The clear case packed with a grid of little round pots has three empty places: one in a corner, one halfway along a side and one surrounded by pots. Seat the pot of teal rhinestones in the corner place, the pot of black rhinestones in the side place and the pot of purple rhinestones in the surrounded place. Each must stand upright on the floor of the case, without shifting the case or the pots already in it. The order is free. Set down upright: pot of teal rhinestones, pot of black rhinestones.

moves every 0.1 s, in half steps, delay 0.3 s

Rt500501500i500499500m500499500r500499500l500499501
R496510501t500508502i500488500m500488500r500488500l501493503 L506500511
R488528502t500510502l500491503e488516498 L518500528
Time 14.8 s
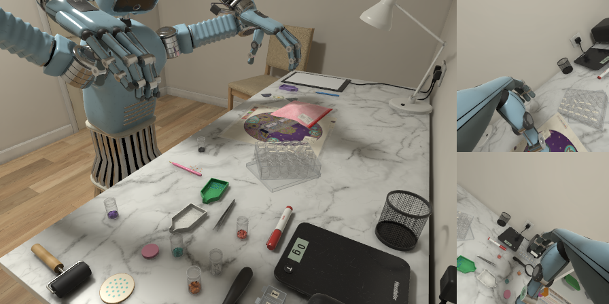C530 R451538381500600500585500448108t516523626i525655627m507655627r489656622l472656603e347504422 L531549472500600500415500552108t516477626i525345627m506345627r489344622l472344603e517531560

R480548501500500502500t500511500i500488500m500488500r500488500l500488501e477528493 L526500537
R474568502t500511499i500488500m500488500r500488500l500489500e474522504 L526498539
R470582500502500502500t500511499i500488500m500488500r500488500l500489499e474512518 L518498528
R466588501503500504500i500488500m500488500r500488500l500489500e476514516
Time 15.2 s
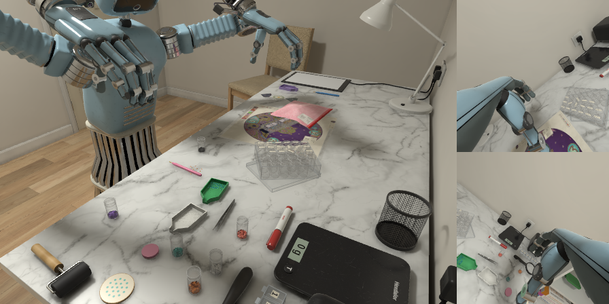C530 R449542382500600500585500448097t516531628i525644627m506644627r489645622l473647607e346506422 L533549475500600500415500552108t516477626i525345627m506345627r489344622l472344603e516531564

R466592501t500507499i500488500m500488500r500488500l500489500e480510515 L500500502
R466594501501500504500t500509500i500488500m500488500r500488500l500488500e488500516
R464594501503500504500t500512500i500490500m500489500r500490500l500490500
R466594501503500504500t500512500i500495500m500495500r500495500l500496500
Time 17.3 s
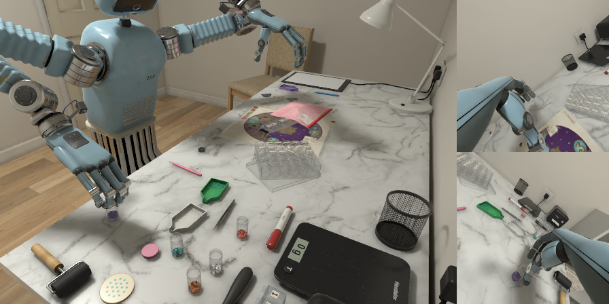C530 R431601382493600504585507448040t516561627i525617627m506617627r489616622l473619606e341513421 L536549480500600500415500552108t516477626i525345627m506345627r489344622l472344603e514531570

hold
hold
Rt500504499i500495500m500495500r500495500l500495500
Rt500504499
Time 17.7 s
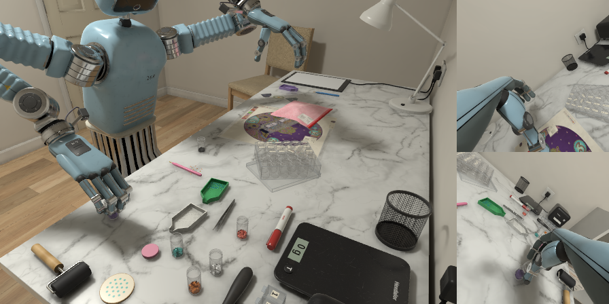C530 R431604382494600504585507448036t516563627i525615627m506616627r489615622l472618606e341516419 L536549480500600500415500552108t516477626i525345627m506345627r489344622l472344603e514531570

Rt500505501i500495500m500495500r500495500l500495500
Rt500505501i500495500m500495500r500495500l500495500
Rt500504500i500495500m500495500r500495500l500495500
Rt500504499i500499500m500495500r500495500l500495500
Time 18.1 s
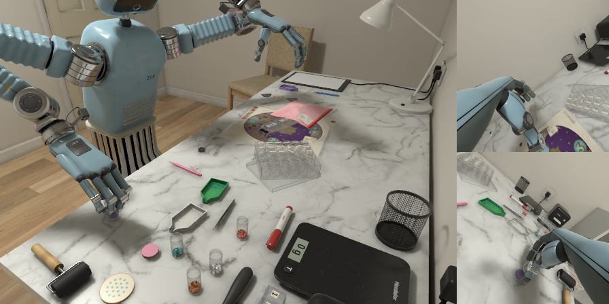C530 R431604382493600504585507448027t517567626i525610627m506611627r489611622l472614606e341516419 L536549480500600500415500552108t516477626i525345627m506345627r489344622l472344603e514531570

Rt499500500m500501500r500495500l500495500
Rm500501500
Ri500499500
Rt500501501i500495500m500496500r500497500l500497500
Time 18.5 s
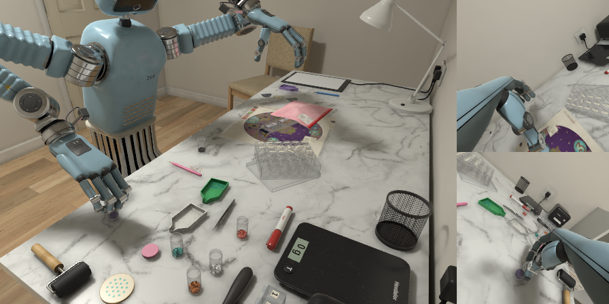C530 R431604382493600504585507448020t516571627i525608628m506606627r489605623l472608606e341516419 L536549480500600500415500552108t516477626i525345627m506345627r489344622l472344603e514531570

Rt501504498r500496500l500496500
hold
hold
hold
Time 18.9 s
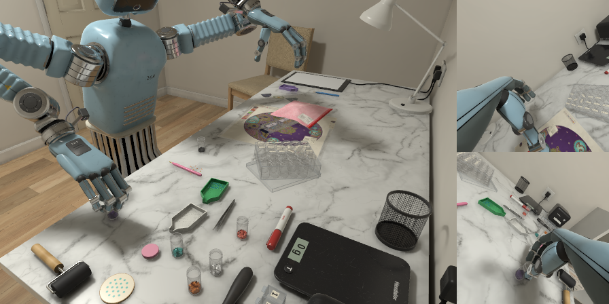C530 R431604382493600504585507448021t515569628i525606628m506606628r489601623l472604606e341516419 L536549480500600500415500552108t516477626i525345627m506345627r489344622l472344603e514531570

hold
hold
R498480500
R498456500
R502430502500498500500e506450538
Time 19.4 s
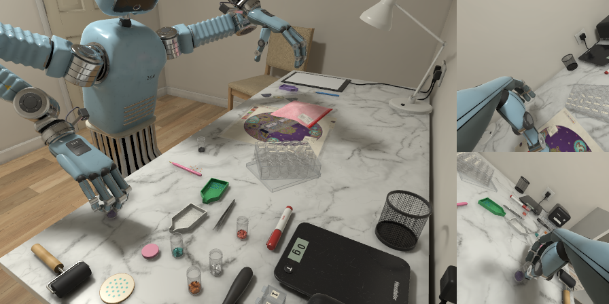C530 R431604382493600504585507448020t516570627i525606628m506606628r489599623l472601606e341516419 L536549480500600500415500552108t516477626i525345627m506345627r489344622l472344603e514531570

R511414504500496498500e504454542
R535414515500490498500e499482522
R561426527502484498500e500508490
R580450535501482496500e516518459
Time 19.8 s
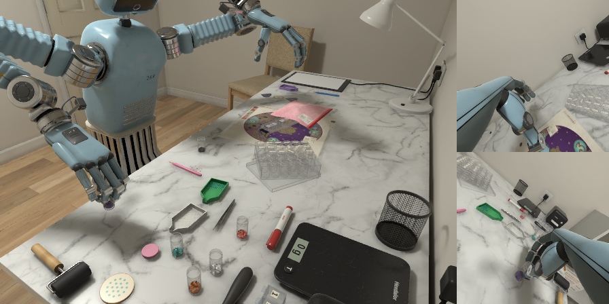C530 R431595382493600503585508448020t516570627i525606628m506606628r489599623l472601606e341509424 L536549480500600500415500552108t516477626i525345627m506345627r489344622l472344603e514531570

R590470537499480496500e534522440
R597486540499478494500e548532428 L500500500
R599496542499478494500e555546419
R599500542499476494500
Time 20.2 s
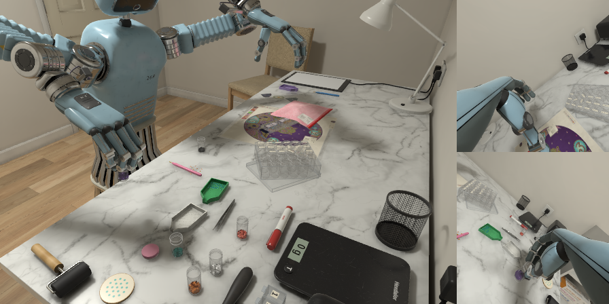C530 R443579387495600503590506457020t516570627i525606628m506606628r489599623l472601606e343508423 L536549480500600500415500552108t516477626i525345627m506345627r489344622l472344603e514531570

R599498542499476494500
R599500542499476494500
R599500542499474494500
R597500542499474494500
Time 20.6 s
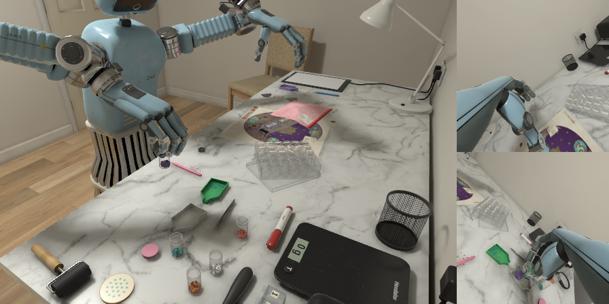C530 R465578396497600501596503474019t516570627i525606628m506606628r489599623l472601606e355518405 L536549480500600500415500552108t516477626i525345627m506345627r489344622l472344603e514531570

R597498542499476494500
R599498542499476494500
R597500542499474494500e603544489
R597500542497476494500e603534499
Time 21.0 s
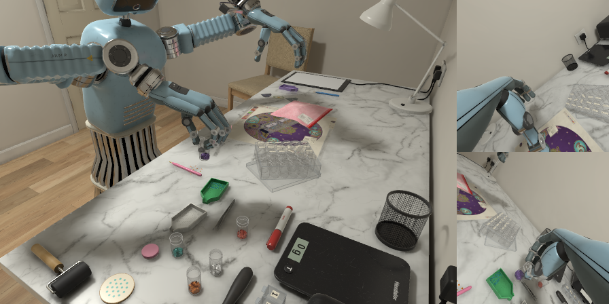C530 R487578405500600501600500493019t516570627i525606628m506606628r489599623l472601606e376536390 L536549480500600500415500552108t516477626i525345627m506345627r489344622l472344603e514531570

R597500542497478494500e600530507
R597504542499478494500
R597510540499480494500
R588524535499484494500
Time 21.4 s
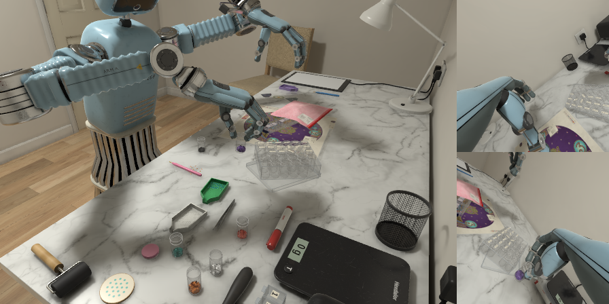C530 R509577414503600500599497512019t516570627i525606628m506606628r489599623l472601606e400547387 L536549480500600500415500552108t516477626i525345627m506345627r489344622l472344603e514532570

R573536530499486494500
R545540518499490494500
R521538505
R506524499500498498500
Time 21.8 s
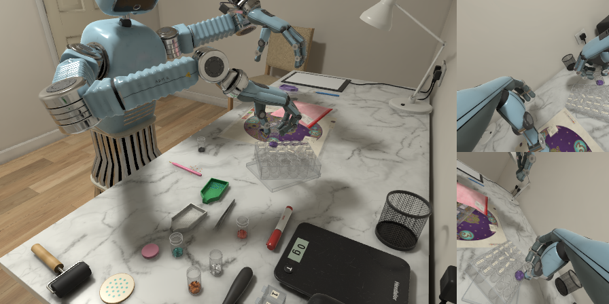C530 R531580423505600501596495527019t516570627i525606628m506606628r489599623l472601606e422553392 L537549480500600500415500552108t516477626i525345627m506345627r489344622l472344603e514531570

R500508498
hold
hold
hold
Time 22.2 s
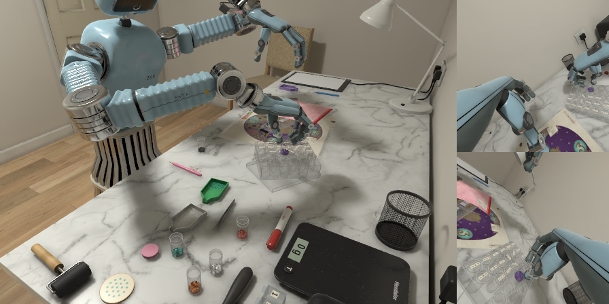C530 R537587426507600501594493532019t516570627i525606628m506606628r489599623l472601606e428558395 L536549480500600500415500552108t516477626i525345627m506345627r489344622l472344603e514531570

R498502500498502500500
R498506502
R498508502
R498510502
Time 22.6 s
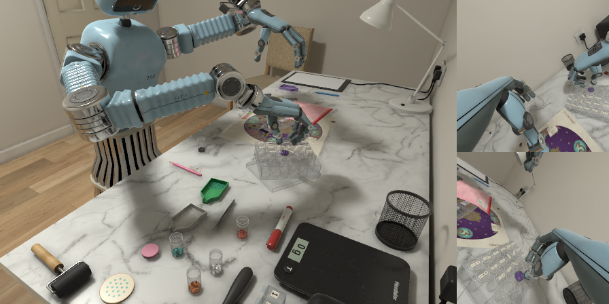C530 R537588425508600501594493532019t516570627i525606628m506606628r489599623l472601606e427558395 L536549480500600500415500552108t516477626i525345627m506345627r489344622l472344603e514531570

R500512500
R500516500
R500518500
R500520500
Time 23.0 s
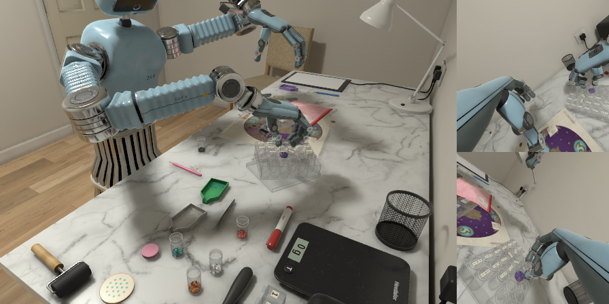C530 R537590426507600500595493531019t516570627i525606628m506606628r489599623l472601606e427559395 L537549480500600500415500552108t516477626i525345627m506345627r489344622l472344603e514531570

R498520500
R498518500
R500514502
R500512502
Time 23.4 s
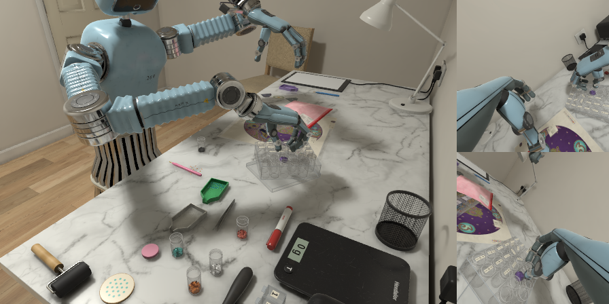C530 R537594425507600500595493531019t516570627i525606628m506606628r489599623l472601606e427561395 L537549480500600500415500552108t516477626i525345627m506345627r489344622l472344603e514531570

hold
hold
hold
hold
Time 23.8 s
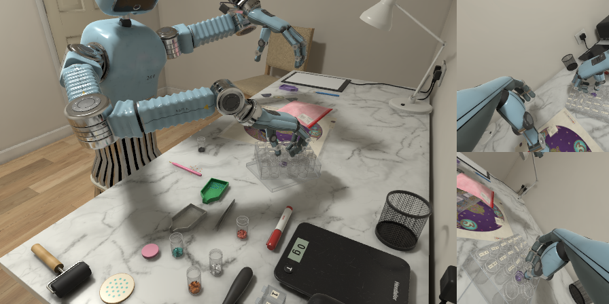C530 R537597426507600500595493531019t516570627i525606628m506606628r489599623l472601606e427563396 L537549480500600500415500552108t516477626i525345627m506345627r489344622l472344603e514531570

Rt501503499m500498499
Rt500501500i500499500m500499500
Rt500499500i500501500m500501500r500501500l500501500
Rt500497500i500504500m500504500r500504500l500504500
Rt500496501i500506500m500506500r500506500l500506500
Rt500497499r500512500l500512500
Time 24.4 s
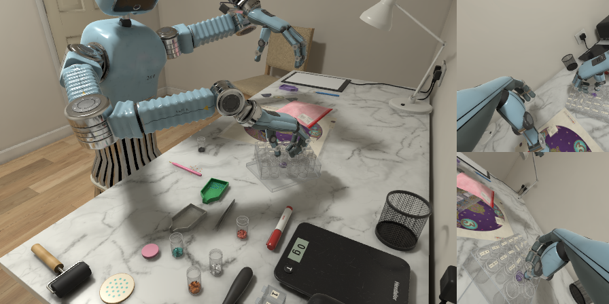C530 R537597426507600500595493531020t516570627i525606628m506606628r489599623l472601606e427563396 L536549480500600500415500552108t516477626i525345627m506345627r489344622l472344603e514531570

Rt500495500i500502499m500502499r500509500
Rt500501499i499499499
Rt500501500
Rt501505498m500499500
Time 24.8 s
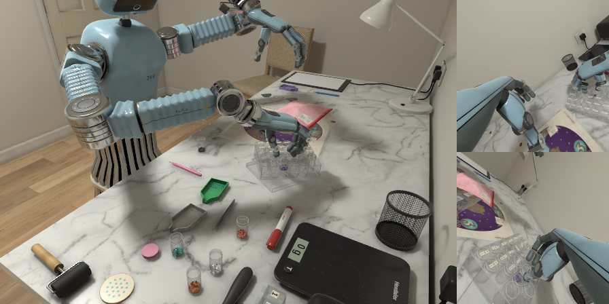C530 R537597426507600500595493531029t516566627i525612628m506611628r489605623l472608606e427563396 L536549480500600500415500552108t516477626i525345627m506345627r489344622l472344603e514531570

Rt501503497
Rt500502499
hold
R500498500500500498500
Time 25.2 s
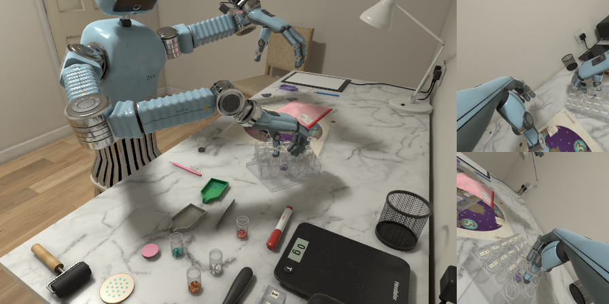C530 R537597426507600500595493531029t516566627i525611627m506611627r489611623l472614606e427563396 L536549480500600500415500552108t516477626i525345627m506345627r489344622l472344603e514531570

R504490501503500495500
R510482502507498491500
R519488505508498485500
R523500507509500480500l500499500e501522504
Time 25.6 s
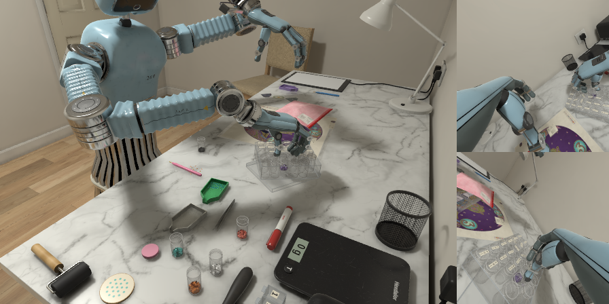C530 R537597426508600500595492531027t516568626i524611627m506611627r489611623l472614606e426563395 L537549480500600500415500552108t516477626i525345627m506345627r489344622l472344603e514531570

R515508504506500487500e498516502
R504510501
R500506502
R500504502
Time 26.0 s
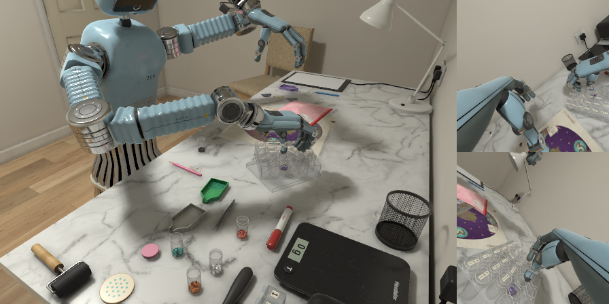C530 R542596427519598506593480531027t516568626i524611627m506611627r489611623l472614606e426566396 L537549480500600500415500552108t516477626i525345627m506345627r489344622l472344603e514531570

R498504500
R498504500
R500506500
hold
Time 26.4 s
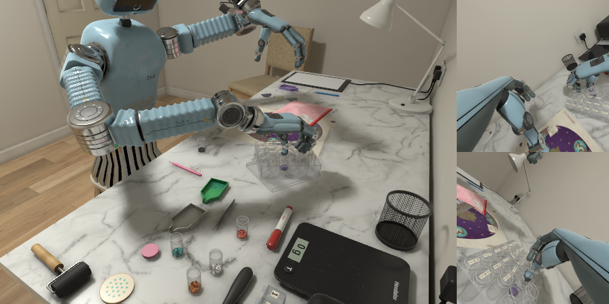C530 R543597427520598507593479531027t516568626i524611627m506611627r489611623l472613606e426567396 L536549480500600500415500552108t516477626i525345627m506345627r489344622l472344603e514531570

hold
hold
Rt501500500
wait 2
R496488501
R490470503t500492501i500506500m500507500r500507500l500507500
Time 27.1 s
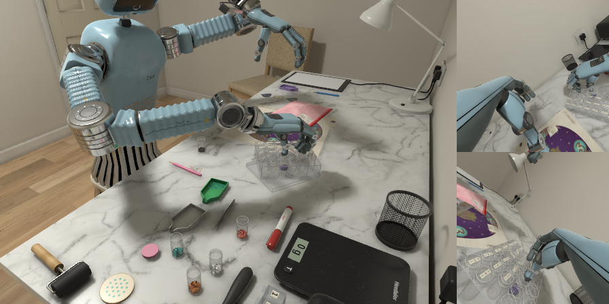C530 R543597427520598507593479531026t516568626i524611627m506611627r489611623l472613606e426567396 L536549480500600500415500552108t516477626i525345627m506345627r489344622l472344603e514531570

R472456514498498502500
R447454526497496505500
R426468535497494509500
R417482539498494510500
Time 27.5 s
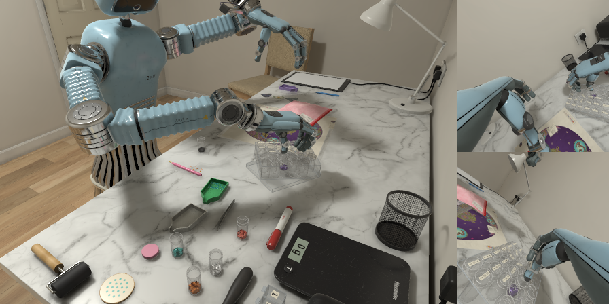C530 R542594428520598507593479531029t517567626i524612627m506612627r489612623l472615606e426566396 L537549480500600500415500552108t516477626i525345627m506345627r489344622l472344603e514532570

R413492541498492510500e451474481
R411498544498492510500e451472483
R409502544496492513500
R409502544496492513500
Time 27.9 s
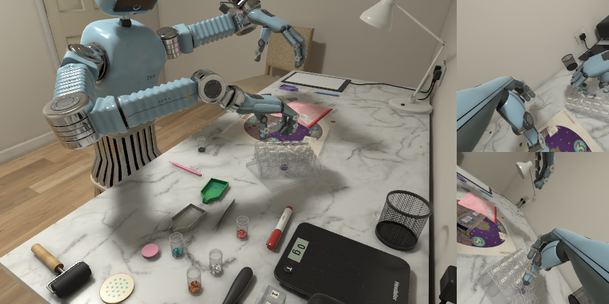C530 R527587434515599505592485535040t516561627i525617627m506617627r489618622l472620606e417560391 L536549480500600500415500552108t516477626i525345627m506345627r489344622l472344603e514531570

R411500544496492513500
R411500544496492513500
R411504544496492513500
R413512543496492513500
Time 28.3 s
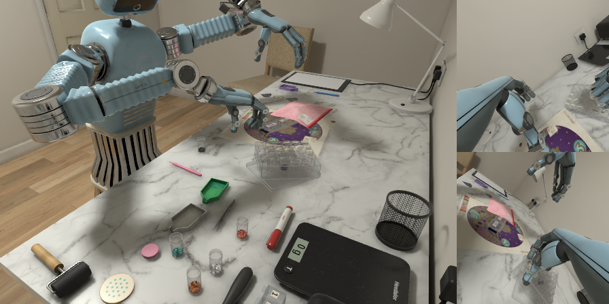C530 R507587444507600502591493540040t516561627i525617627m506617627r489618622l472620606e406555388 L536549480500600500415500552108t516477626i525345627m506345627r489344622l472344603e514532570

R423524540498494510500
R436538532499494508500
R459542520499496506500
R479538511499496506500
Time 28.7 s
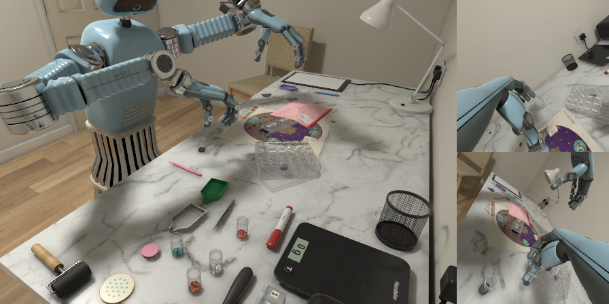C530 R488588453499600498589502545040t516561627i525617627m506617627r489618622l472620606e398550387 L536549480500600500415500552108t516477626i525345627m506345627r489344622l472344603e514532570

R493522505
R500508500
R500500500
hold
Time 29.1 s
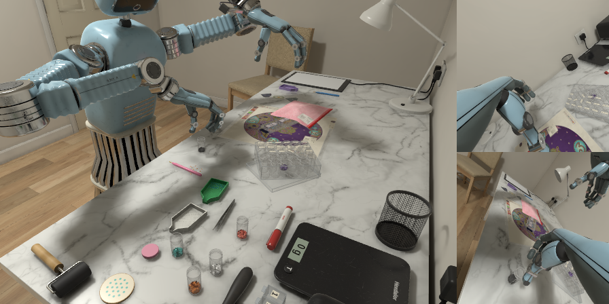C530 R478597458495600497588506548040t516561627i525617627m506617627r489618622l472620606e394552387 L536549480500600500415500552108t516477626i525345627m506345627r489344622l472344603e514532570

hold
hold
R500514502t500501500i500499500r500497500l500498500
R500530502500502500500
R500532502
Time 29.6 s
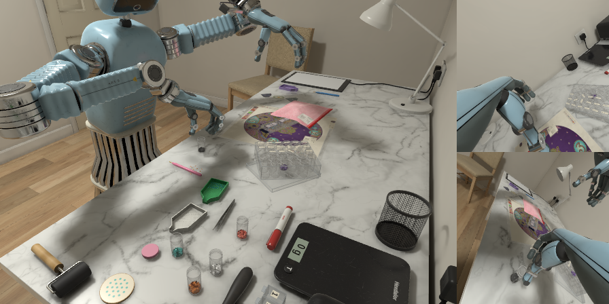C530 R478598458494600497587507548040t516561627i525617627m506617627r489618622l472620606e395553387 L536549480500600500415500552108t516477626i525345627m506345627r489344622l472344603e514532570

R500524502t500501500m500499500
R498512500
R498504500
Rt500502499i500498500m500498500
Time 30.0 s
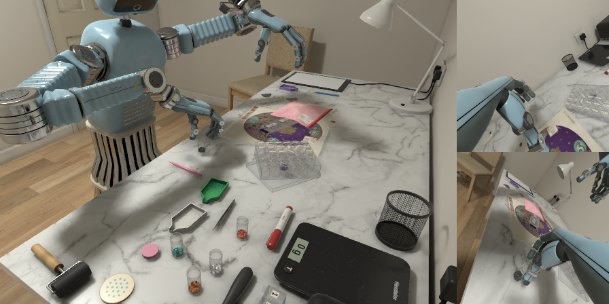C530 R478602458494600497588507548039t517561627i524616627m506617627r489615623l472618606e395556387 L536549480500600500415500552108t516477626i525345627m506345627r489344622l472344603e514532570

Rt500501500i500499500m500499500r500496500l501495500
Rt500504499i500496500m500496500r500495500
Rt499505499i500495500m500495500r500495500l500495500
Rm500495500r500495500l500495500
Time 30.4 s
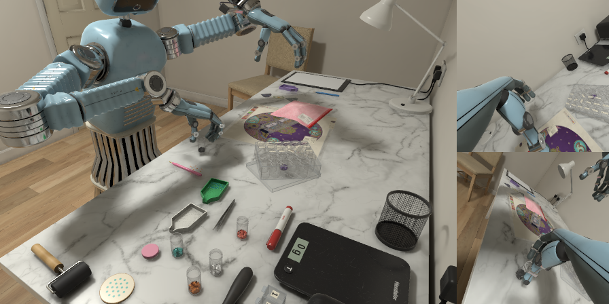C530 R478604458494600497588507548038t517562627i524615627m506616627r489615623l472618606e395557387 L536549480500600500415500552108t516477626i525345627m506345627r489344622l472344603e514532570

Rt499504502i500495500m500495500r500495500l500495500
Rt500504500i500495500m500495500r500495500l500495500
Rt500505500i500495500m500495500r500495500l500495500
Rt500501500i500501500m500495500r500495500l500495500
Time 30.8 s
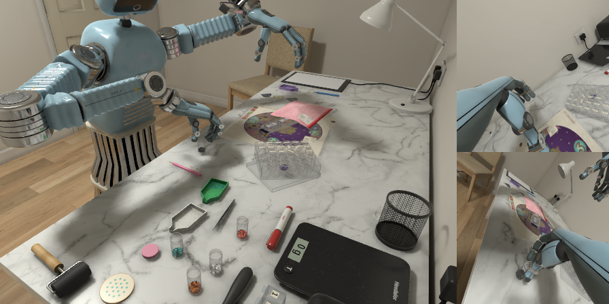C530 R478604458494600497588507548027t516568626i524611627m506611627r489609623l472612606e395557387 L536549480500600500415500552108t516477626i525345627m506345627r489344622l472344603e514532570

Ri501500500m500501500r500498500l500498500
Ri500499500m500501500
hold
hold
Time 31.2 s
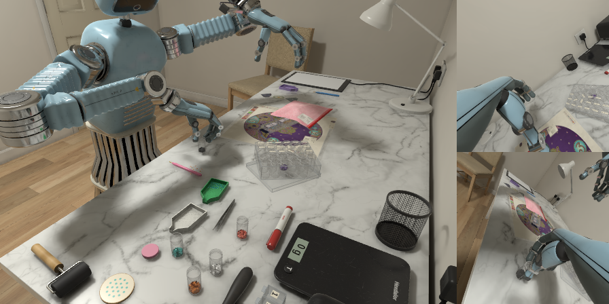C530 R478604458494600497588507548020t516571627i525607627m506607627r489603623l472606606e395557387 L536549480500600500415500552108t516477626i525345627m506345627r489344622l472344603e514532570

hold
R500480500e502480500
R500458500
R502436500
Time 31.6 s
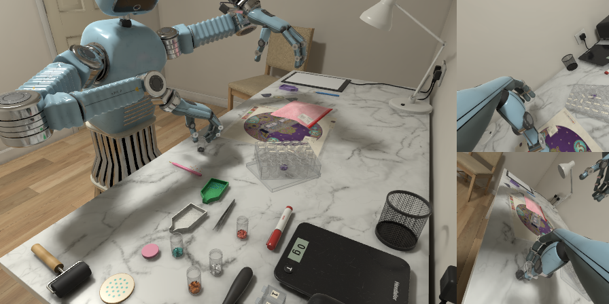C530 R478604458494600497588507548021t516570628i525608628m506608628r489603623l472605606e395557387 L536549480500600500415500552108t516477626i525345627m506345627r489344622l472344603e514532570

R507424495500504498500
R530424483500512498500
R554436470500520498500
R573456459499524496500
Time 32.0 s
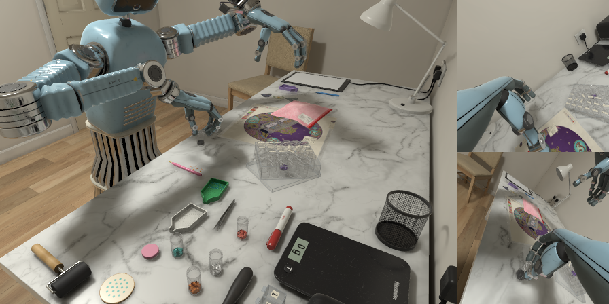C530 R478596458494600497588507548022t516570628i525608628m506608628r489603623l472605606e395551387 L536549480500600500415500552108t516477626i525345627m506345627r489344622l472344603e514531570

R582474453499526494500
R584488451499528494500
R585498449499530494500
R587502449499530494500e550512511
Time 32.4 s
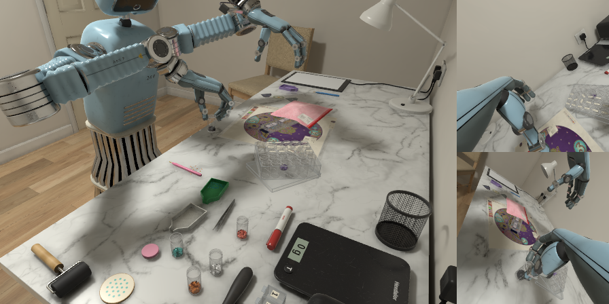C530 R489582452496600497593505535022t516570628i525608628m506608628r489603623l472605606e402547388 L537549480500600500415500552108t516477626i525345627m506345627r489344622l472344603e514531570

R586508451499528494500e550512513
R578514454499524494500e544518514
R567522460499520494500e536522513
R545530473499514494500e522522509
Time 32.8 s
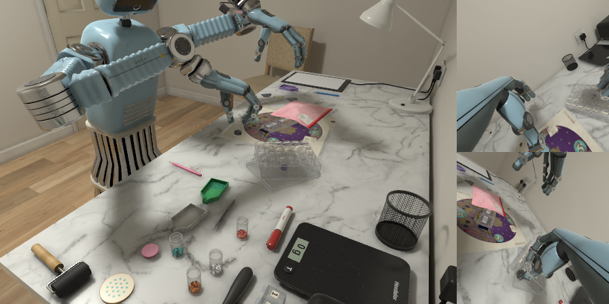C530 R508581441498600498599502514022t516570628i525608628m506608628r489603623l472605606e413549390 L536549480500600500415500552108t516477626i525345627m506345627r489344622l472344603e514531570

R524532486499508496500
R507522495
hold
hold
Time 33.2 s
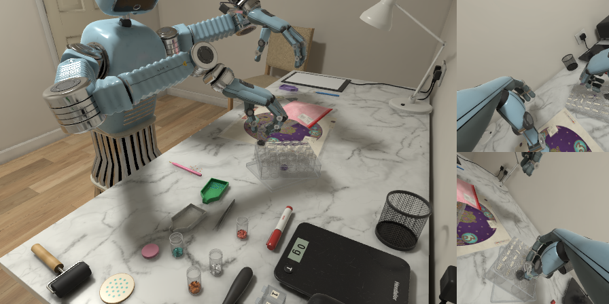C530 R523585433501600499600499499022t516570628i525608628m506608628r489603623l472605606e421553392 L537549480500600500415500552108t516477626i525345627m506345627r489344622l472344603e514531570

R500500500
hold
R498504502498502500500
R498506502
